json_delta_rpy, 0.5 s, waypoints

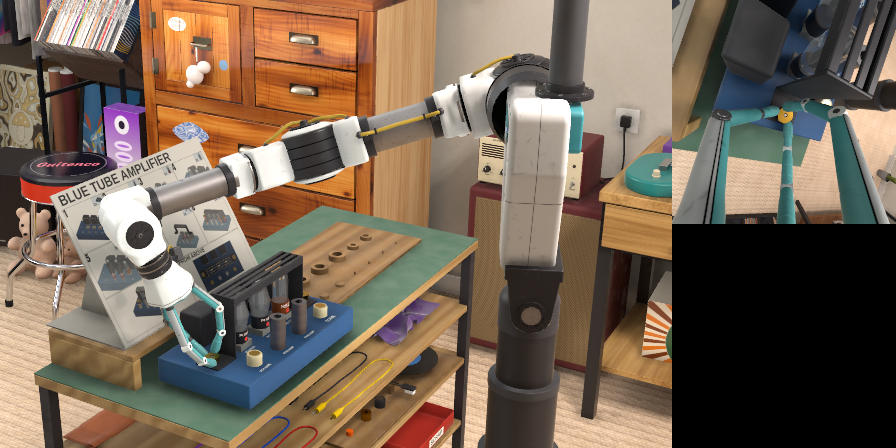R 550 8 75, -35 -25 -90, -83 53 18, 19, tips 0 -15 198, 14 -4 197, -12 14 199. Base. Camera 117 1662 992, 12 -92 -37, -99 -13 1

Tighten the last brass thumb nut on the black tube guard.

{"arm": {"position": {"x": -1.1, "y": 0.3, "z": -1.5}, "rotation": {"roll": 0.5, "pitch": 0.2, "yaw": 2.7}, "grip": 0.20, "thumb": {"thumb_x": 0.0, "thumb_y": -9.8, "thumb_z": 0.6}, "index": {"index_x": 9.7, "index_y": 14.4, "index_z": 2.0}, "middle": {"middle_x": -7.4, "middle_y": -1.0, "middle_z": 0.0}}, "base": {"forward": 0.0, "left": 0.1, "turn_left": 0.0}}
